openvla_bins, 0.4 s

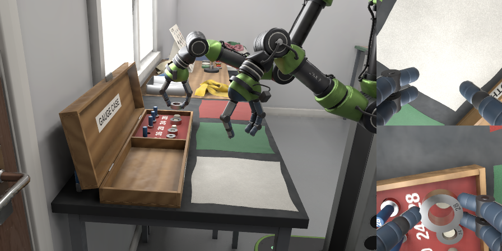R -46 -84 1256, -3 93 37, 99 8 -12, 37, tips 0 -27 145, 12 28 147, -12 28 146. L 141 14 886, -2 93 36, -89 14 -43, 44, tips 0 31 146, 12 -30 146, -12 -30 147. Base. Camera 464, 3 -93 -36

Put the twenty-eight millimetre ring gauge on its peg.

129 142 132 128 128 128 46 128 128 128 128 128 128 128 128 128 128 128 128 128 128 128 89 128 128 128 128 128 128 128 128 128 128 128 128
